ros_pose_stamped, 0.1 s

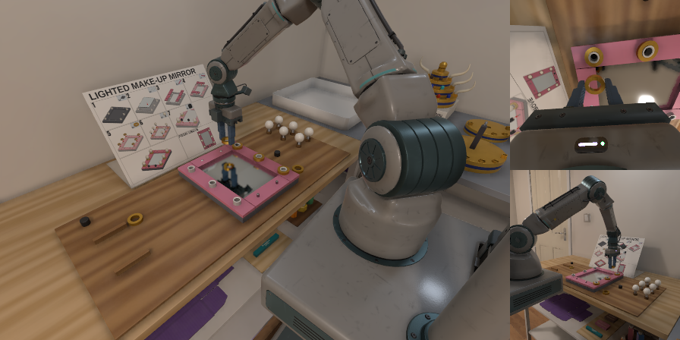R 595 -135 90, 0 0 -100, -100 10 0, 37. Base. Camera 19 410 534, 52 -62 -59, -77 -64 0
pose: {position: {x: 0.5949, y: -0.1353, z: 0.0902}, orientation: {x: -0.673, y: 0.740, z: -0.001, w: 0.002}}
gripper: {position: 0.0368}
base: {forward: 0.0000, left: 0.0000, turn_left: 0.000}

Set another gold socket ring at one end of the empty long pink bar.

pose: {position: {x: 0.5982, y: -0.0799, z: 0.0900}, orientation: {x: -0.673, y: 0.740, z: 0.000, w: 0.003}}
gripper: {position: 0.0000}
